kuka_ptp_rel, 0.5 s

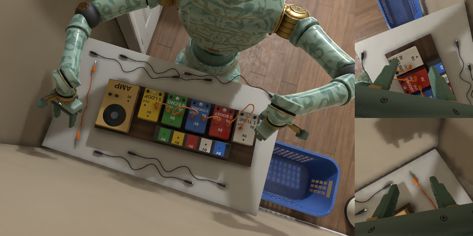R joints 101 58 -67 78 89 -93 -117, 694 -471 991, 58 -18 -79, -31 -95 -1, 58. L joints 135 42 -93 95 154 -138 -20, 538 248 1073, 13 17 -98, 82 -57 1, 58. Torso joints 195. Base. Camera 729 -18 1944, -17 -5 -98, -29 96 0

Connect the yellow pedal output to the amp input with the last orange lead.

R: PTP_REL {A1 -18.90, A2 2.39, A3 3.22, A4 -3.89, A5 -10.41, A6 44.11, A7 -34.27}
